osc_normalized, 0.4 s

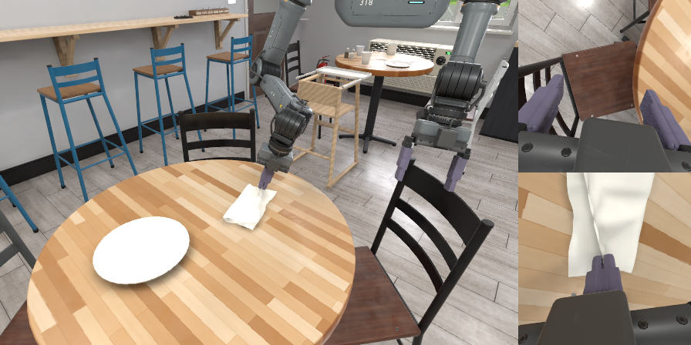R 382 -314 819, 5 -34 -94, 13 -93 34, 1. L 519 70 970, 29 -12 -95, -2 -99 11, 94. Base. Camera 1142 -162 1330, -83 -18 -52, -21 98 0

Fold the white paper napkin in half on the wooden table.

[-0.027, 0.048, -0.102, -0.137, -0.010, -0.211, 1.00, 0.000, 0.000, 0.000, 0.000, 0.000, 0.000, -1.00, 0.000, 0.000, 0.000]
